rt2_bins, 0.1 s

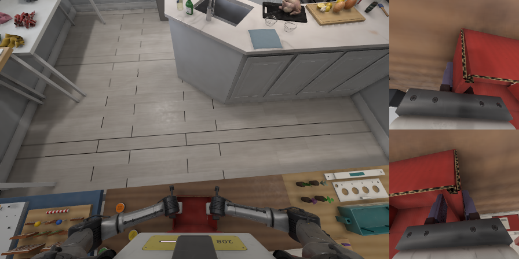R 51 -107 48, -28 2 -96, 0 -100 -2, 35. L 56 116 35, -25 0 -97, -1 -100 0, 9. Base. Head 0 69. Camera 216 0 924, 36 0 -93, 0 -100 0

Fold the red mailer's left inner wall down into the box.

0 129 125 126 126 128 128 255 128 128 128 128 128 128 232 128 128 128 128 128
